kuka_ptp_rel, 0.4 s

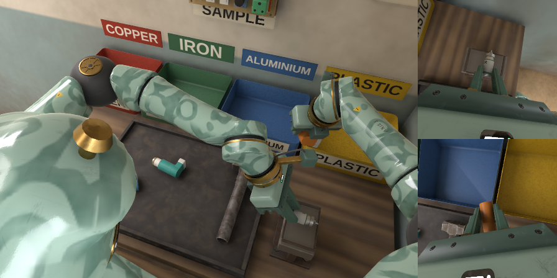R joints 110 34 -101 79 -108 72 -3, 665 -170 123, 37 22 -90, 48 -88 -2, 28. L joints 112 -4 -100 89 -98 53 -3, 430 -211 129, 6 -57 -82, -99 -12 0, 20. Torso joints 262. Base. Camera 86 -189 711, 58 29 -76, 45 -89 0

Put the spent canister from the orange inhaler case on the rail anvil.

R: PTP_REL {A1 -0.06, A2 -2.03, A3 -1.35, A4 -11.64, A5 -2.97, A6 1.37, A7 6.40}
R: GRIP(18.3)
L: PTP_REL {A1 -0.08, A2 -0.51, A3 0.02, A4 -0.75, A5 0.22, A6 0.07, A7 -0.35}
L: GRIP(0.0)
